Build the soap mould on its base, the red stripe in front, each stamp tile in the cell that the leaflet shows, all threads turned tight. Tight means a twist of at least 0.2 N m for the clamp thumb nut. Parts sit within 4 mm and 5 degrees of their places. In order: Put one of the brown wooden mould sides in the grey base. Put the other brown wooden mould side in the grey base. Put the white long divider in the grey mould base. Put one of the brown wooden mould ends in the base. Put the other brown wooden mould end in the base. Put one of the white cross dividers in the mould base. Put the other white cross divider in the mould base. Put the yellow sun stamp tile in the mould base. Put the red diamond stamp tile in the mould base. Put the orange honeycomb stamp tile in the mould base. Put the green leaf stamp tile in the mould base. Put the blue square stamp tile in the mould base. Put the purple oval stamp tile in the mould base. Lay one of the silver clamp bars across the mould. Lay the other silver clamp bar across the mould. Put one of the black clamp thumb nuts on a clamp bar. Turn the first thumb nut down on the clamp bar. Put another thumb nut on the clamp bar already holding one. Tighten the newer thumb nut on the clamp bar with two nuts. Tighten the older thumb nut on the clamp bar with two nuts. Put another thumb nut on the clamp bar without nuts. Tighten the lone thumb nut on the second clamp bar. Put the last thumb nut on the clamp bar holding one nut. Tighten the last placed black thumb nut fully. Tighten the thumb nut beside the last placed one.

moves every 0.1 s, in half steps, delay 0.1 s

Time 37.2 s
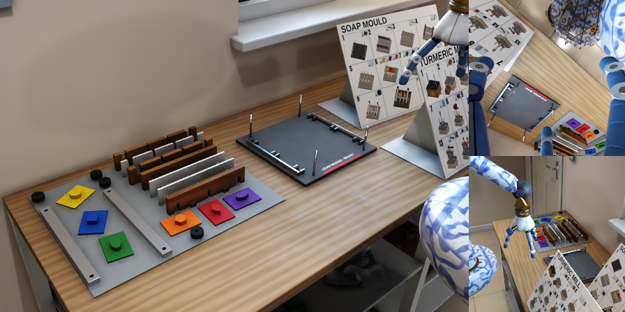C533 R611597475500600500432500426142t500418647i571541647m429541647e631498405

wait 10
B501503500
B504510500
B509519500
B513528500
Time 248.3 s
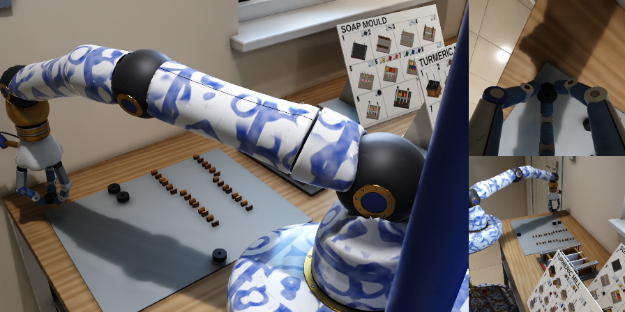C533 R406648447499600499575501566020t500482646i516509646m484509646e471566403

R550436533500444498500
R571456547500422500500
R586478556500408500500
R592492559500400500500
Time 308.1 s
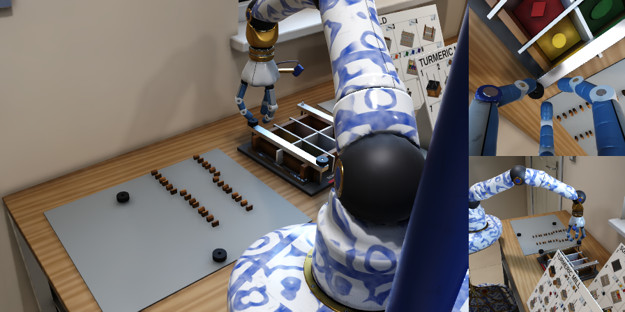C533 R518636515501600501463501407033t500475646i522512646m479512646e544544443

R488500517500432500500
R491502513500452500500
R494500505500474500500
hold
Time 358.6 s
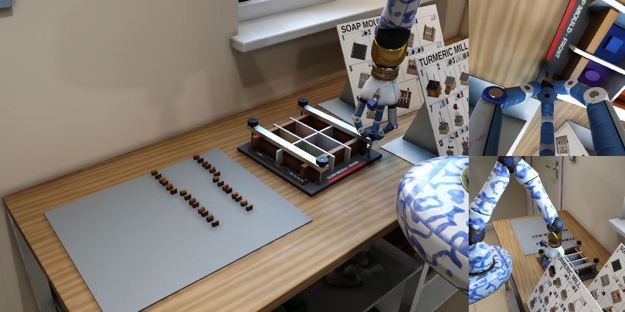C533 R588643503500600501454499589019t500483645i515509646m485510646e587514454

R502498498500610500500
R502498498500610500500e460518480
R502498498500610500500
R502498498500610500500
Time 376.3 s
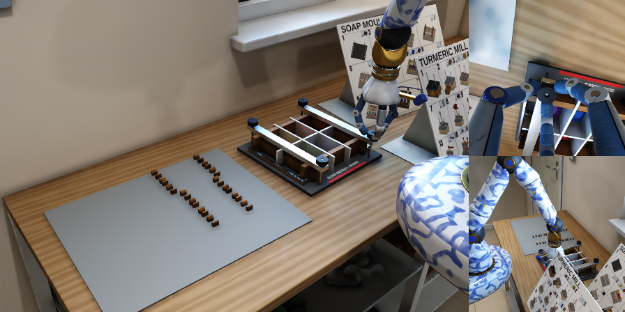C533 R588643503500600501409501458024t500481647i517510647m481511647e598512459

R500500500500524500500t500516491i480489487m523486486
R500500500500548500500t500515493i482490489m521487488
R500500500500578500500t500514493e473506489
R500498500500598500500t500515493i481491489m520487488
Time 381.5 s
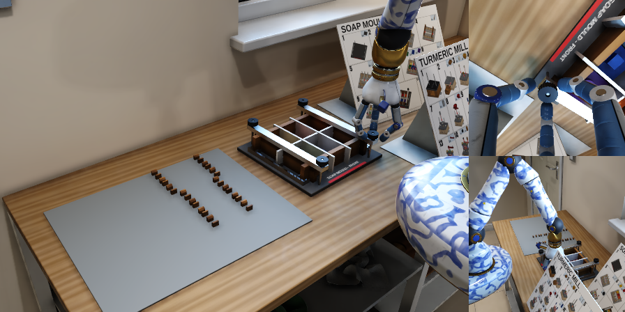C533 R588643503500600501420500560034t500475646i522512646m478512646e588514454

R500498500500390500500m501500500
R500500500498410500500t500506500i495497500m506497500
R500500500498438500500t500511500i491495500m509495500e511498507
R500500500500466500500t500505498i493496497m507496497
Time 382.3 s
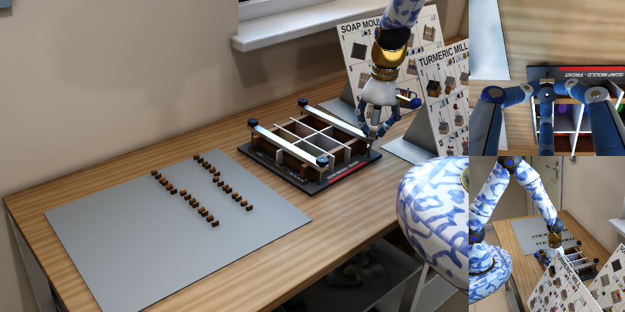C533 R588643503500600501401500483020t500482645i515509645m483509645e595513458

hold
R502498500500504500500
R502498500500520500500
R500498500500536500500i471483478m531484477
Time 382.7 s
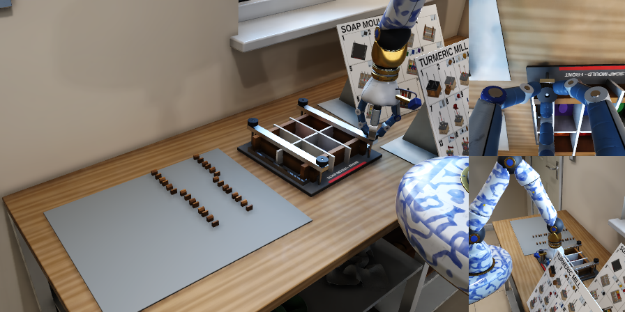C533 R588643503500600501401500486019t500483644i516509645m484509645e595513458

R500498498500554500500t500524486i468483475m533481474
R502498498500564500500t500523486i468484476m531481475
R502498498500568500500t500522487i469485478m529481477
R502498498500568500500t500523486i468483475m531480474
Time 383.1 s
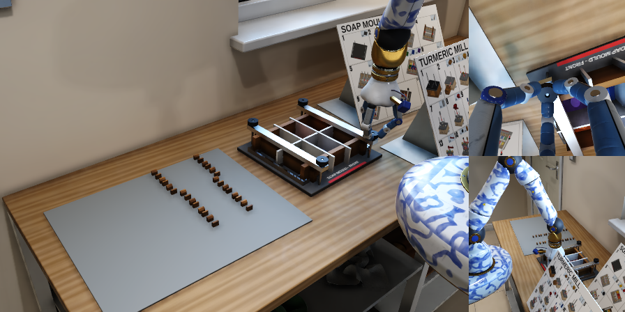C533 R588643503500600501403500526019t500483644i516508645m485510645e593513457

R500498500500570500500
R502498500500570500500
R502498500500568500500
R502498500500568500500e475508486
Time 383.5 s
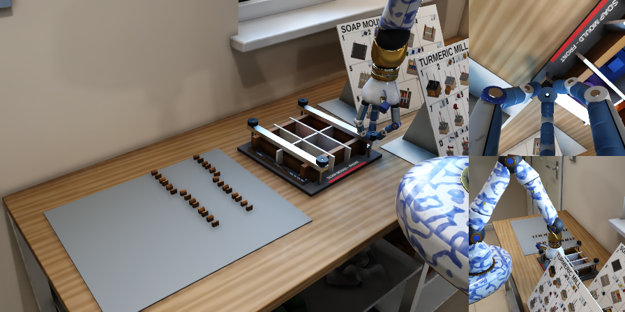C533 R588643503500600501428500569019t500483644i517508645m485510645e589514455

R502496500500568500500i467484475m531480475
R500496498500568500500
R502498498502568500500
R502498500502570500500
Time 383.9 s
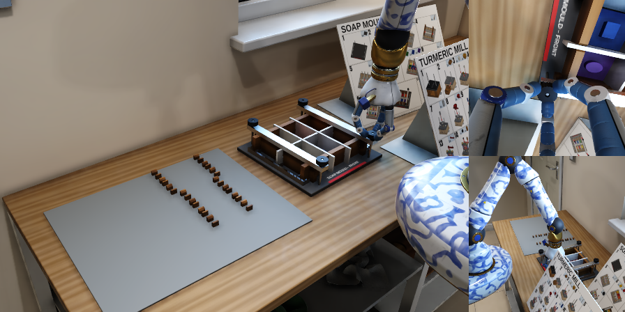C533 R588643503500600500463500593019t500483644i517507645m485510645e584516453

R502496500500570500500i466485475m530479475
R502496500500564500500
R502498500500554500500e477510488
R502498500500546500500
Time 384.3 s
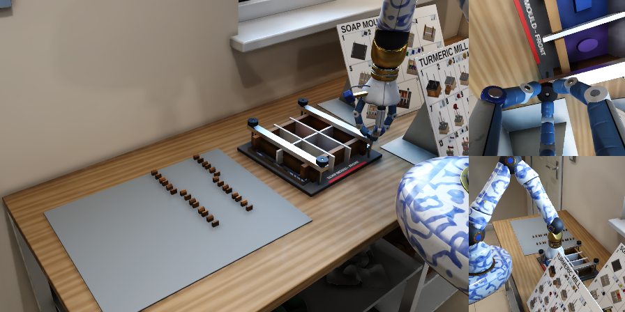C533 R588643503500600501516499599019t500483644i517508645m485510645e580518451

R502498500500540500500
R502498500500538500500
R502498500502540500500
R502500500502540500500i465486474m529479475
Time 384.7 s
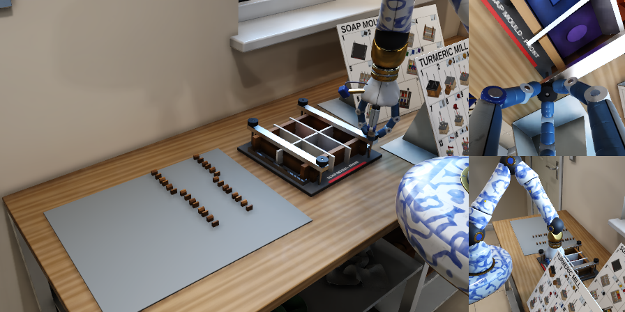C533 R588643503500600500545500589019t500483644i517507645m485510645e576520449

R502498500500540500500
R502498500500540500500
R502500500500540500500
R502498500500540500500
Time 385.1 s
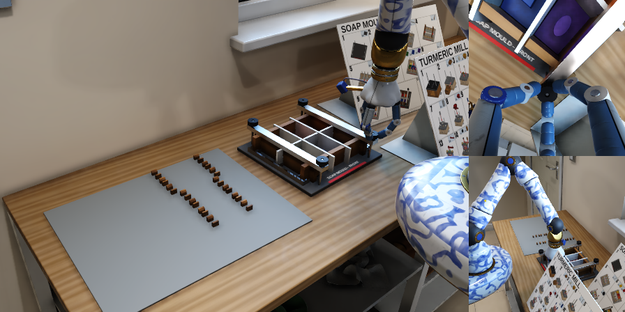C533 R588643503500600501569499573019t500483644i517507645m485510645e574521448

R502498500500540500500
R502498500500540500500e479514492
R502498500500540500500i465488474m528478475
R502498500500538500500
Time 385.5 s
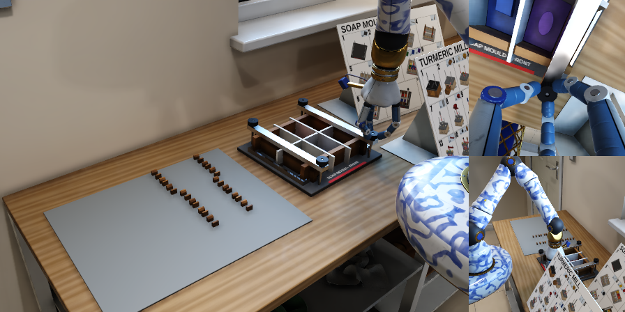C533 R588643503500600501586500550019t500483644i517507645m486510645e571523447

R502498500500528500500
R502498500500518500500i464489474m527477476
R502498500500514500500
R502498500500514498500
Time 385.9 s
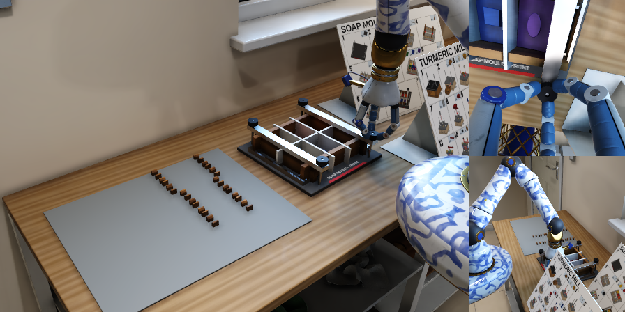C533 R588643503500600501594500535019t500483644i517507645m486510645e569525446

R502498500500514498500
R502498500500514500500
R502498500500514500500
R502498500500514500500t501524486i463490474m527476476
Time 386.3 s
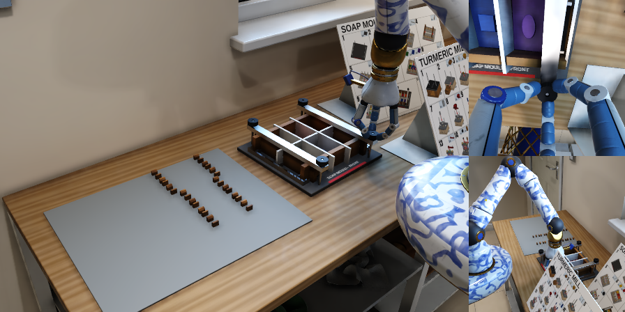C533 R588643503500600501597500525019t500483644i517507645m486510645e568526445

R502498500500514500500
R502498500500514500500
R500500500500496500500t501524486m526475476
hold
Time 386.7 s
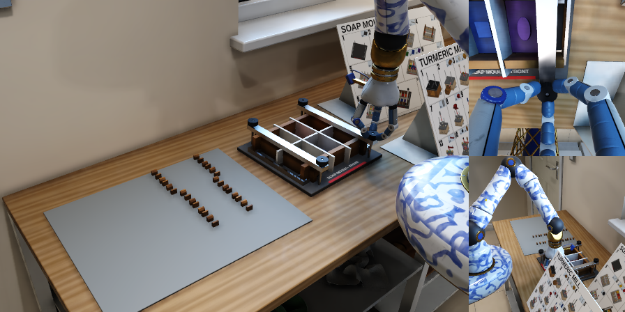C533 R588643503500600501599500517019t500483644i517507645m486510645e567526445

hold
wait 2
Rt501516492i474490484m520485486
Rt500504499i493498498m505495498
Rt500499500i500501500m499500500
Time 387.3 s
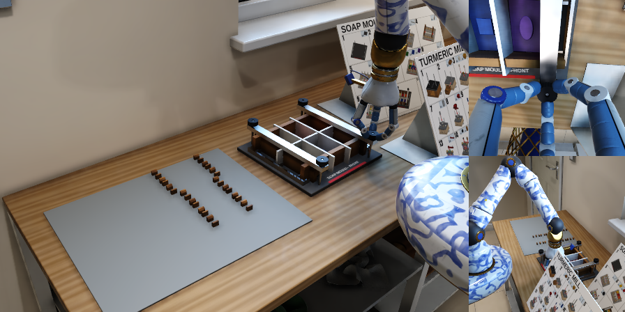C533 R588643503500600501598500521019t500482645i517507645m485510645e567526445

Rt500499500i500501500m499500500
Rt500499499i500502499m498500499
Rt500499499i500501499
hold
Rt500499500i500501500m499500500
R500494500
R500480500
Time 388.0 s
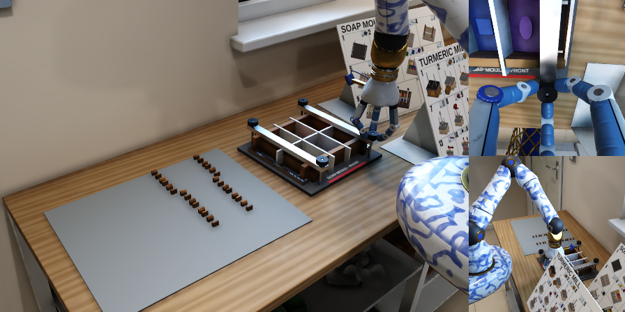C533 R588643503500600501598500521025t500479644i519509645m483511645e567526445

R500468502500494500500t500501500
R495464507500476500500t500500501i501501501m498501501
R487468515500454500500t500498501i502502501m497501501
R480482524500428500500t500496501i502502501m497501501
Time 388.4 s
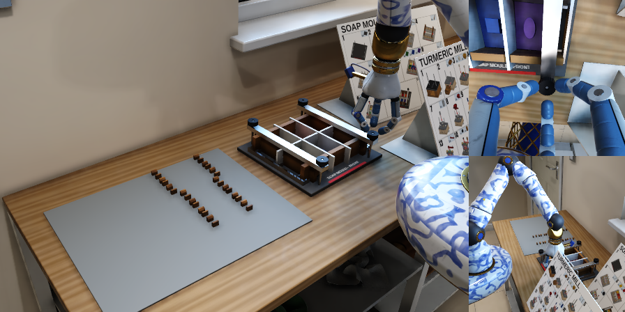C533 R587638503500600501596500528026t500480645i519510645m482511645e569523443

R477494530500408498500t500496501i502502501e514496523
R473500533500400498500m498501501e513500527
R473502531500400500500t500499501e517498528
R475500531500400500500e519498530
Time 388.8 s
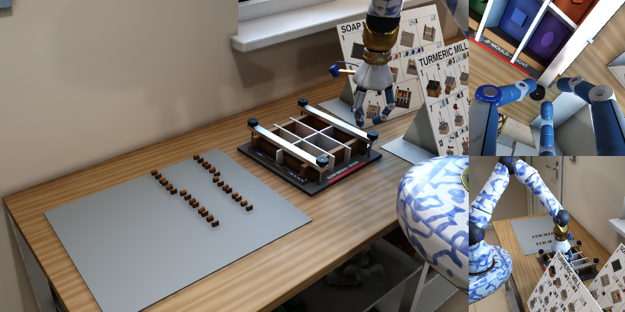C533 R582636509501600501563499578032t500475646i522512647m479512646e573521446

R475500533500400500500e519500530
R473500531498400500500e517502530
R473500531498398500500e517502530
R473500531500398500500e517502530
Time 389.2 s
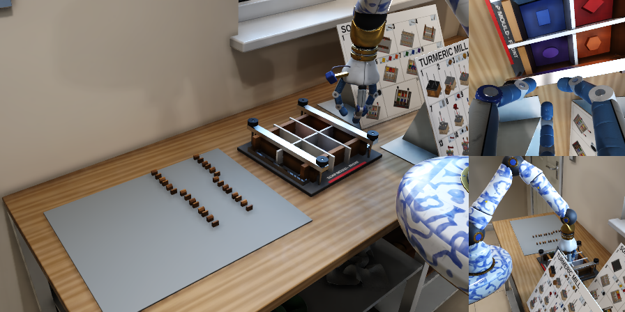C533 R577636516501600501495500600033t500475647i522512647m478513647e576521453

R475500533500400502500e517504530
R475500533500400502500
R473500533500400500500
R473500533500400500500
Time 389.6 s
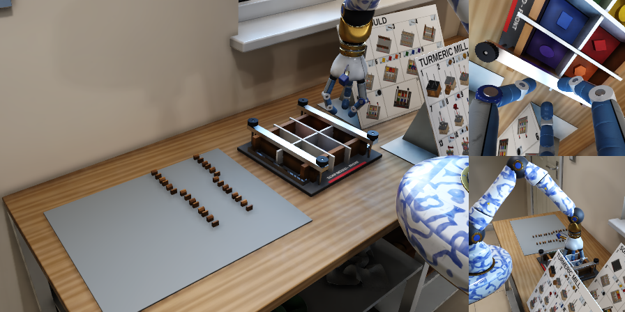C533 R572636523500600500429500570033t500475647i522512647m478513647e580522459

R473500531500400500500
R475500531500400500500
R475500531500398500500e511514529
R473502533500398502500e511516529
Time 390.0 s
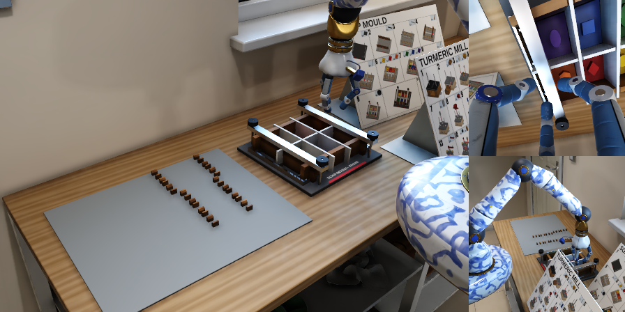C533 R567636528501600500401501513033t500475647i522512647m478513647e583525466

R473502533500400502500
R475500533502400500500
R475500533502400500500
R473500531500400500500
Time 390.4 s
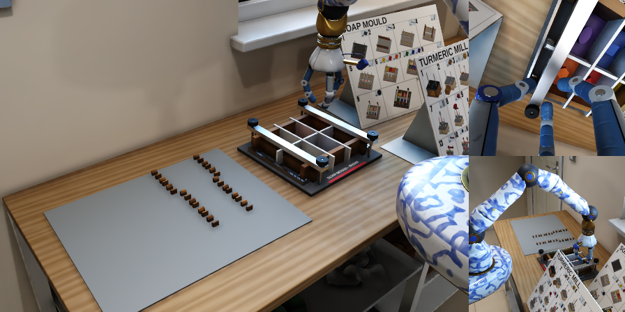C533 R560636536501600501424501436033t500475647i522512647m478513647e585529473

R473500533500400500500
R475500533500398500500
R475500531500402502500e507528527
R479500528500412502500
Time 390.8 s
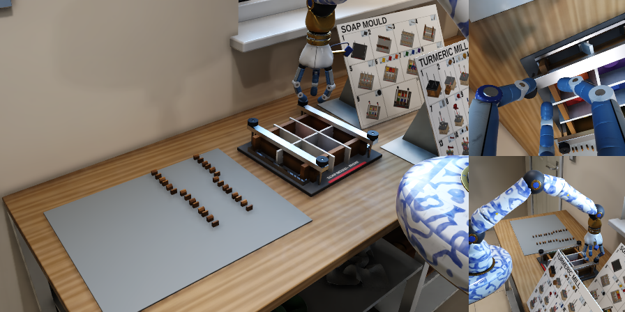C533 R555636542501600501477501403033t500475647i522512647m478513647e588534480

R480502522502424500500
R486502518502444500500e520520524
R489500511500464502500e526514524
R497498506500482502500e518508514
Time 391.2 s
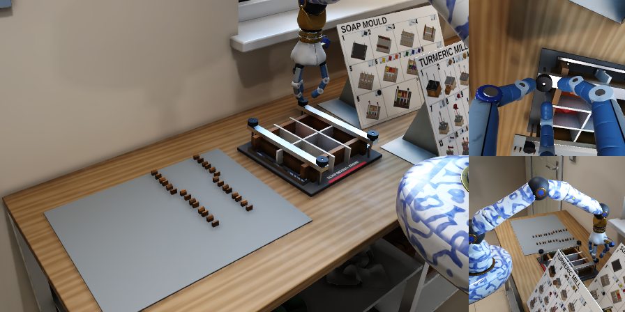C533 R551637548501600501538501407033t500475647i522512647m478513647e590540485

hold
hold
hold
R502512500
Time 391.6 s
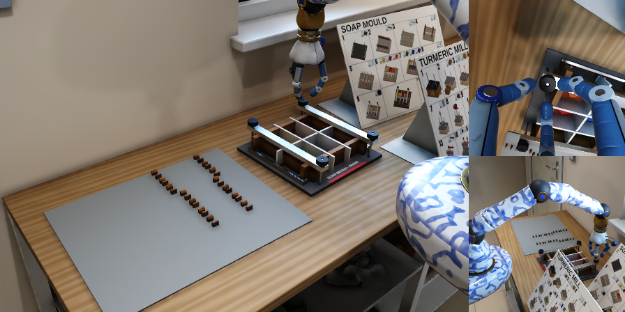C533 R550636549500600501548501412033t500475647i522512647m478513647e592541487

R500524498t500503500i497499500m502499500
R500530500t500505500i495498500m504497500e505514512
R500526500t500505500m504497500e507514513
R500516500t500505500i495497500m504497500e505508508
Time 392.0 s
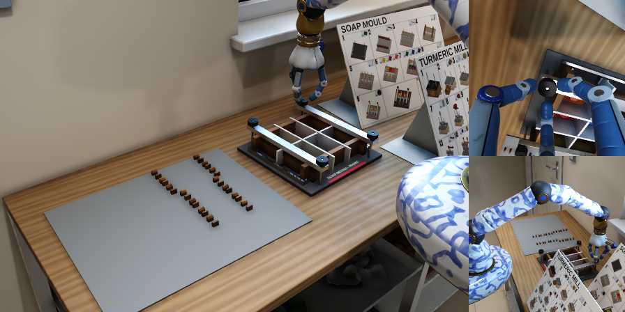C533 R550641549500600501548501412029t500478647i520511647m480512647e592543488

Rt500501499i499499499m501499499e502504502
Rt500506497i491495495m509495495
Rt500514493i481490489m518490490
R500500500500502500500t500520489i474485482m525486483
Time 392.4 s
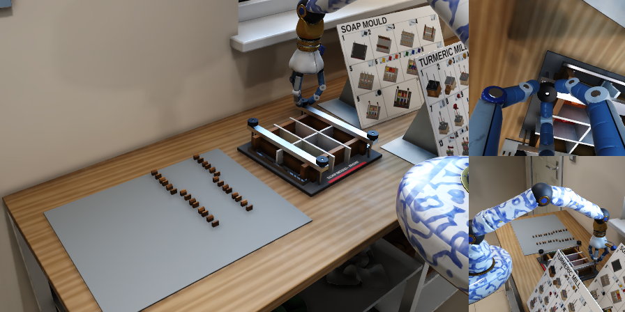C533 R550643549500600501548501412023t500481646i517510646m483510646e593544489

R500498500500516500500t500516492i478488487m521488488
R500498500500536500500i479489488m519489489
R500498500500568500500i479489487m519488488
R500500500500596500500
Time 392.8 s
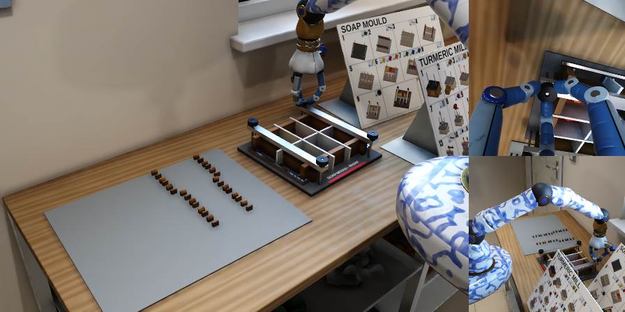C533 R550643549500600501541501409020t500482645i516509646m484509645e592544489

R500500500500610500500t500517491i477488486m521487487
R500498500500614502500t500519489i474486483m524486484
R500498500500614502500t500522488i472485481m527484482
R498498500500612500500t500522487i471484479m528483480
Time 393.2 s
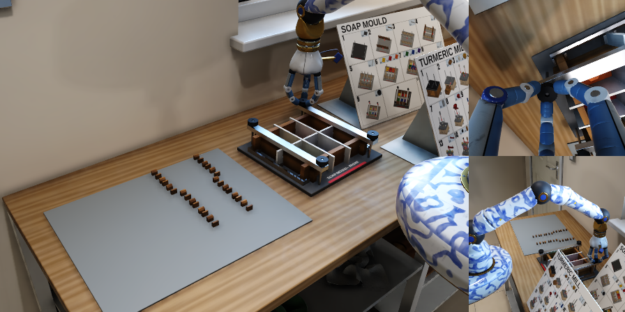C533 R550643549500600501464501407020t500483645i516509645m484509645e588543486

R498498500500612500500i470484479
R500498500500614500500
R500498500500614500500
R498498500500612500500e472504483
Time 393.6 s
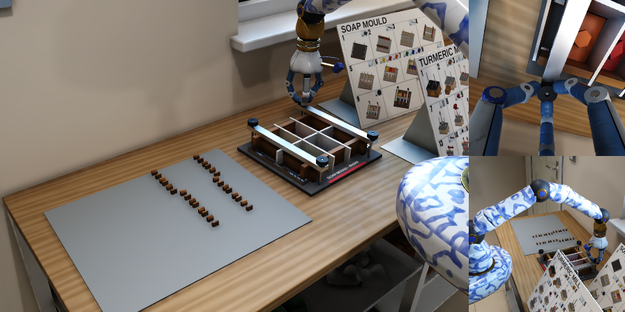C533 R550643549500600501407500463019t500483645i516509645m485509645e584544484

R498498500502612502500
R498498500502614502500m526484481
R500498500500614500500
R500498500500612500500t500525485i468484477m529483478
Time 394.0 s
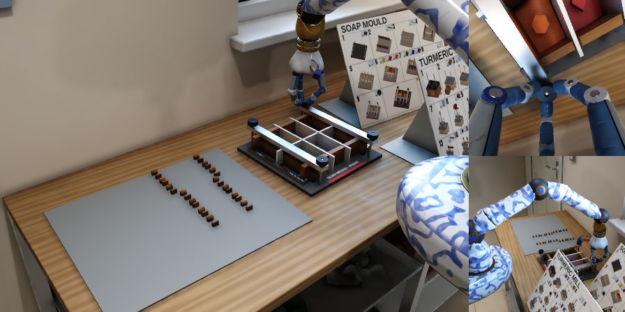C533 R550643549500600501410499543019t500482645i516508645m485508645e578544480

R498498500500612502500t500526484i467483475m531482476
R500498500500614502500t500527483i467483474m531481475
R500498500500614500500
R498498500502612500500e474512484
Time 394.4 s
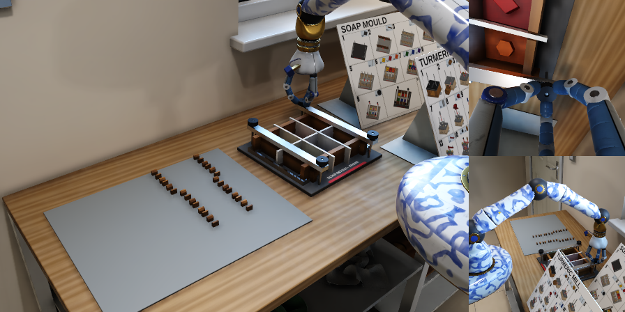C533 R550643549500600501470499595019t500482645i515508645m484508645e574546478

R498498500502612502500
R500498500502610502500
R500498500500596500500
R500498500500580500500
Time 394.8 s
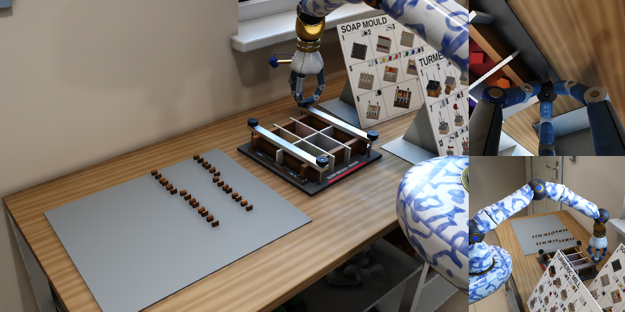C533 R550643548500600501549499587019t500483645i515509645m484508645e570548475

R500498500500570500500t500524486i469483477m530482478
R500498500500568502500t500520490i474486483m525485484
R500498500500568502500t500518490i475487484m523486485e485512491
R500498500500568500500
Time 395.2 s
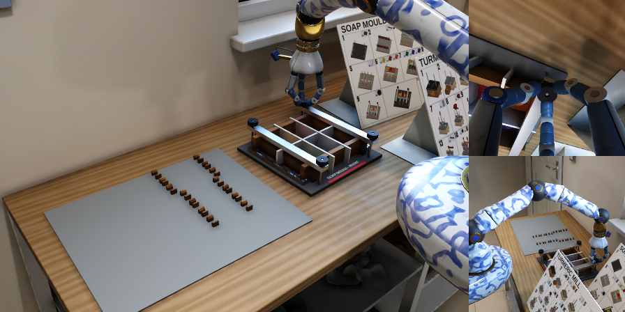C533 R550643548500600501587500550019t500483645i516509645m484509645e568550474

R498498500502558500500t500522488i471486480m525483481
R500500500502546500500t500524486i468485477m528480478
R500500502500540500500t500526484i465483473m531479474
R500500502500540500500
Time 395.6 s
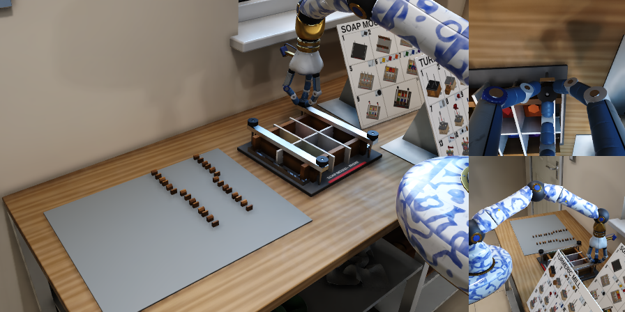C533 R550643548500600501600500510019t500483645i516508646m485510645e565552472

R500500500500540500500
R500502500500540500500i465484473m530478474
R500502502500540500500
R500500502500538500500
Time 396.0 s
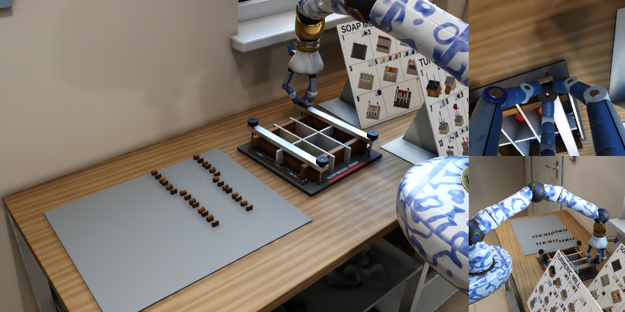C533 R550643548500600501598500481019t500483645i517507646m486510645e564554472

R500500502500530500500
R500500500500520500500
R500500500500516500500
R500500500500514500500i463486473m529476475
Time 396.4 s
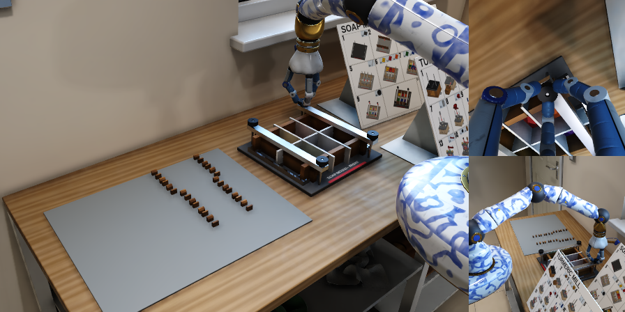C533 R550643548500600501592500462019t500483645i517507646m486510645e563554472

R500500502500514500500
R500500502500514500500
R500500502500514500500
R500500500500514502500
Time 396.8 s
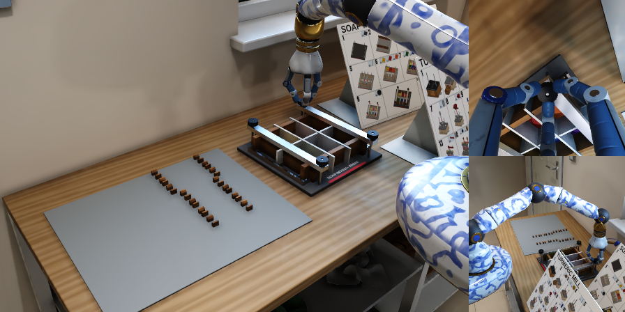C533 R550643548501600501588500452019t500483645i517507646m486511645e563555472

R500500500500516502500m528475475
R500500500500516500500
R500500502500514500500i463487473
R500500502500514500500
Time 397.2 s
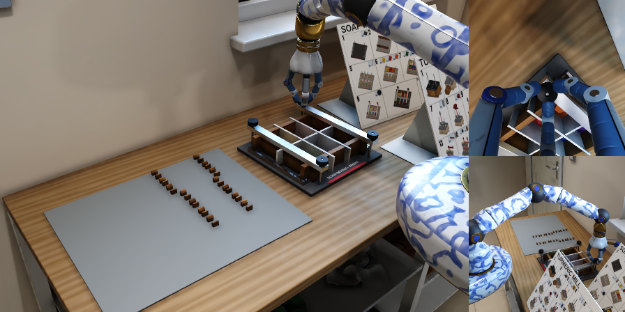C533 R550643548500600501583500444019t500483645i517507646m486510645e563555472

R500500500500498500500t501526484i462487472m527474474
hold
hold
hold
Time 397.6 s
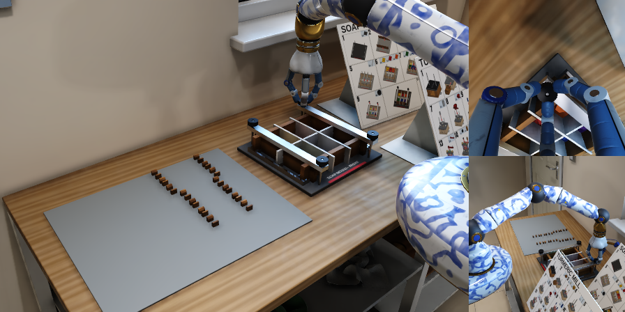C533 R550643548500600501582500443019t500483645i517508646m485510645e563555472

hold
Rt501519490i471489482m522482484
Rt500506498i491497497m507494497
Rt500499500i500501500m499500500
R500500500t500499500i501501500m499500500
Rt500498499m498500499
Rt500498499i501501499
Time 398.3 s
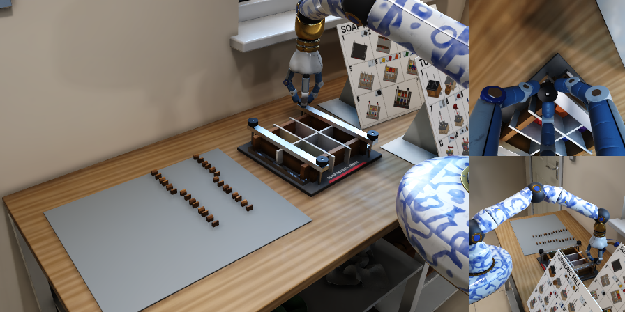C533 R550643548500600501582500443024t500480646i519509646m484512646e563555472

Rt500498500m498500500
Rm498500500
R500496500
R500486500
R502470498t500497500i503503500m497502500
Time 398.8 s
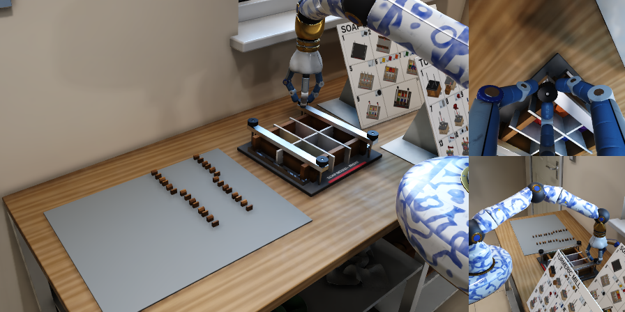C533 R550643548500600501582500443027t500478645i520510645m481512645e563555472

R503452494t500490501i509506501m491505501
R509440487t500486501i512508501m488507501
R516434474t500488501m490505501
R522436462
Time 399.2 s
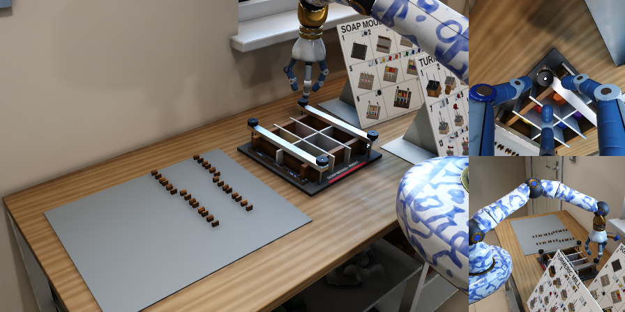C533 R551632547500600501582501443049t500467646i529516646m472517646e564549469

R529444449i502502500m497501500
R533452445i501501500
R536454442
R534454440e511450445
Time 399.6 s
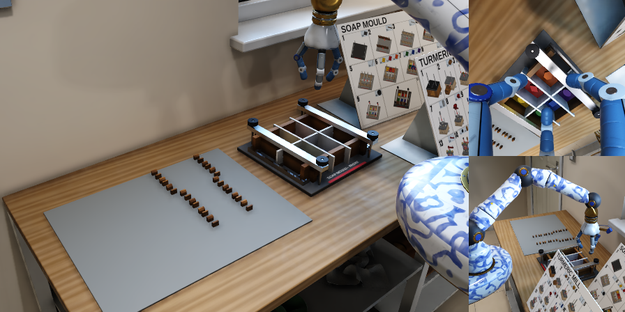C533 R557621536499600501582501443058t500463647i532518647m468518646e566536459

R533456445
R529462451
R523470464
R516480474
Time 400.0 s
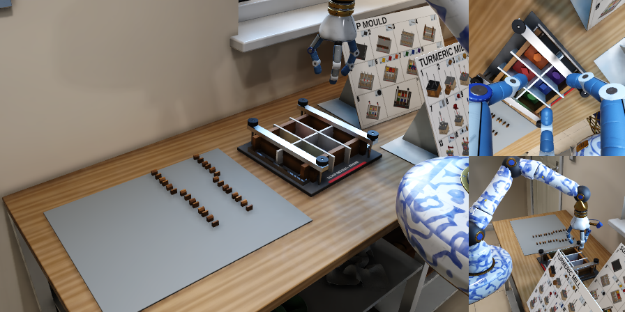C533 R564612525499600501582501443058t500463647i532518647m468519646e569525448

R509490487
R504498496
hold
R500500500
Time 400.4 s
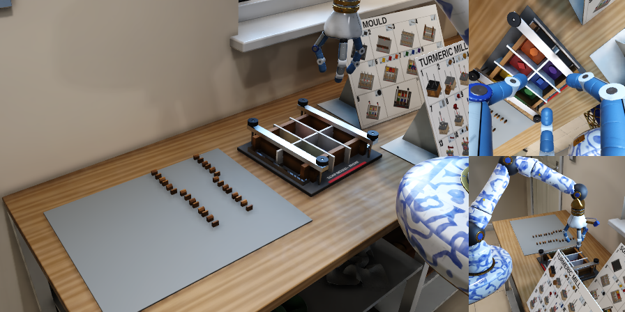C533 R565611523500600501582501443058t500463647i532518647m468518646e571523445

hold
hold
hold
hold
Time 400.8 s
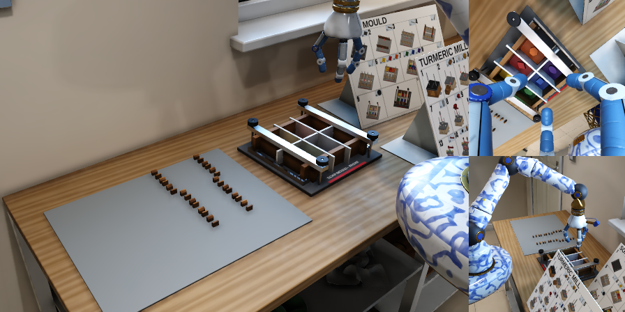C533 R565611523500600501582500443058t500463647i532518647m468518646e571523445

hold
hold
hold
